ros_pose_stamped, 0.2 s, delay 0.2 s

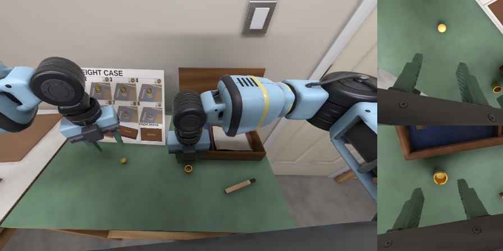R 412 -24 85, 1 0 -100, -4 -100 0, 50. L 438 210 150, 0 0 -100, 36 -93 0, 50. Base. Camera 187 -6 485, 68 -6 -73, -8 -100 0
right_pose: {position: {x: 0.4120, y: -0.0241, z: 0.0851}, orientation: {x: -1.000, y: 0.018, z: -0.005, w: 0.000}}
right_gripper: {position: 0.0503}
left_pose: {position: {x: 0.4380, y: 0.2096, z: 0.1502}, orientation: {x: 0.983, y: 0.181, z: 0.001, w: 0.001}}
left_gripper: {position: 0.0504}
base: {forward: 0.0000, left: 0.0000, turn_left: 0.000}

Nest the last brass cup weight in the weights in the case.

right_pose: {position: {x: 0.4098, y: -0.0235, z: 0.0766}, orientation: {x: -1.000, y: 0.015, z: -0.004, w: 0.001}}
left_pose: {position: {x: 0.4386, y: 0.2089, z: 0.1504}, orientation: {x: 0.984, y: 0.180, z: 0.001, w: 0.000}}
base: {forward: -0.0001, left: 0.0001, turn_left: 0.000}
